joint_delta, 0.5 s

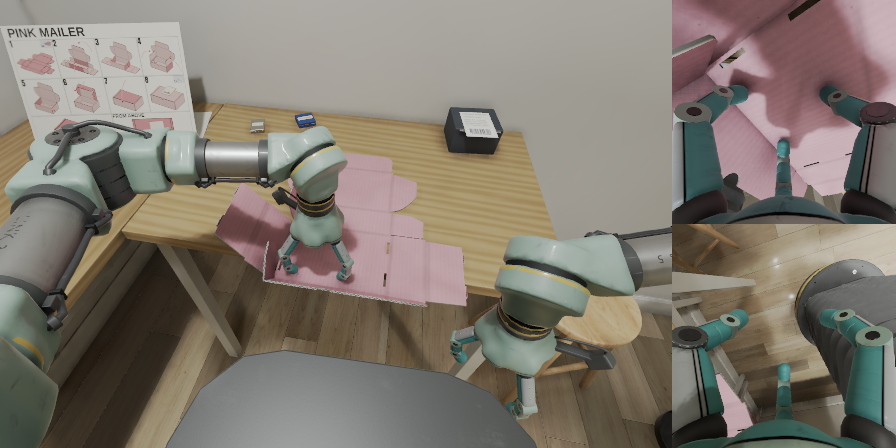R joints 91 43 -111 140 -133 102 115, 304 -210 817, -5 -15 -99, -67 74 -8, 88, tips 0 -52 146, 45 26 147, -45 26 146. L joints 82 27 -93 104 -131 103 44, 467 94 817, 0 0 -100, 100 -2 0, 88, tips 0 52 146, 45 -26 146, -45 -27 146. Torso joints 306. Base. Head 8 48. Camera 102 10 1339, 66 9 -75, 14 -99 0

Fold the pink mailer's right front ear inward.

R499497501498501500501500t500500500i500500500m500499500 L496499498496499498499502t500502501i501500500m498502501 B500500500
